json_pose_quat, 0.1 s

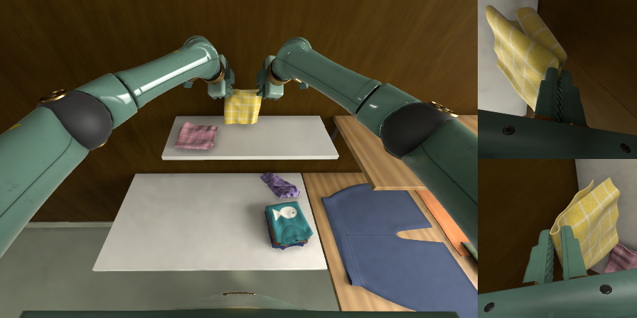R 704 -72 1318, 63 27 -73, -76 0 -66, 11. L 706 36 1319, 63 -27 -73, 76 -1 65, 3. Base. Head 0 48. Camera 93 0 1644, 67 0 -74, 0 -100 0
{"right": {"position": [0.704, -0.072, 1.318], "rotation": [0.336, -0.690, 0.623, -0.154], "gripper": 0.011}, "left": {"position": [0.706, 0.036, 1.319], "rotation": [0.334, 0.692, 0.621, 0.153], "gripper": 0.003}, "base": [0.000, 0.000, 0.000], "head": [0.002, 0.836]}

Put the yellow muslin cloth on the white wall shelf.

{"right": {"position": [0.704, -0.073, 1.304], "rotation": [0.341, -0.689, 0.619, -0.159], "gripper": 0.006}, "left": {"position": [0.707, 0.037, 1.304], "rotation": [0.338, 0.690, 0.619, 0.159], "gripper": 0.000}}
